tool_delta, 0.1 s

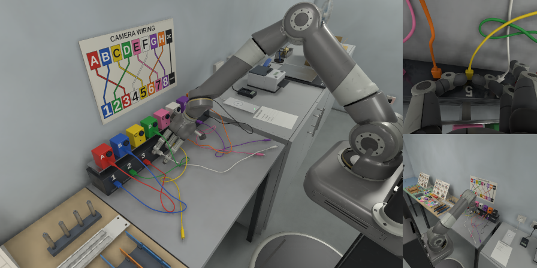R -124 663 813, -45 88 17, -42 -4 -91, 8, tips 0 -18 159, 30 94 176, 0 14 161, -30 95 176. Base. Camera 1558, 0 60 80, 100 -1 0

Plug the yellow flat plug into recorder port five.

R497499503500500501492t500517489i500500500m500472480r500499501 B500500500
